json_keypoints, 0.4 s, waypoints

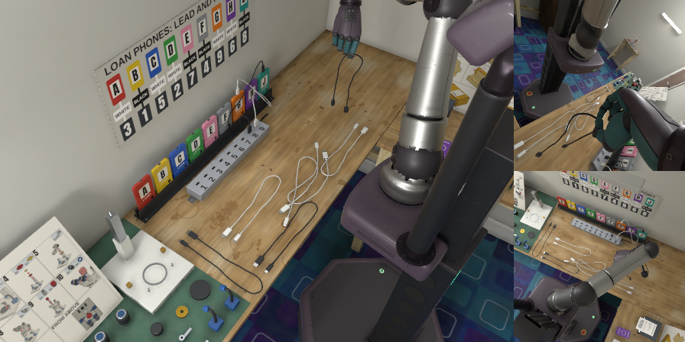R 399 -176 374, 0 1 -100, -59 81 1, 0, tips 18 39 107, 19 51 108, 7 45 63, -10 43 56, -22 42 51. Base. Camera -175 811 1168, 45 -47 -76, -72 -69 0
{"arm": {"points": [399.2, -176.5, 494.2, 405.0, -183.9, 374.2, 393.1, -167.8, 374.3], "thumb": [17.7, 39.1, 106.8], "index": [19.3, 51.0, 107.8], "middle": [6.7, 44.7, 62.8], "ring": [-10.1, 43.0, 56.0], "little": [-22.0, 41.6, 50.7]}, "base": [0.0, 0.0, 0.000]}

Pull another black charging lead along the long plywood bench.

{"arm": {"points": [399.3, -176.4, 494.1, 405.2, -184.0, 374.0, 393.4, -167.8, 374.1], "thumb": [19.6, 51.7, 99.1], "index": [21.8, 39.2, 99.6], "middle": [6.7, 44.4, 63.5], "ring": [-10.3, 43.3, 56.0], "little": [-21.6, 41.6, 50.7]}}
